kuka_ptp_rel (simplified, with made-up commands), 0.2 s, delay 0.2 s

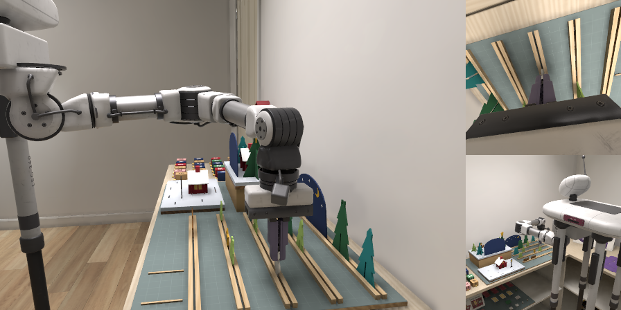R joints -19 94 96 94 87 84 16, 721 -252 61, 0 0 -100, -100 1 0, 3. Torso joints 642. Base. Camera 571 -772 334, 13 98 -17, 99 -14 -1

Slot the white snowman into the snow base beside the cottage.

PTP_REL {A1 -5.22, A2 1.98, A3 -2.14, A4 5.13, A5 -1.94, A6 1.28, A7 0.00}
GRIP(0.0)
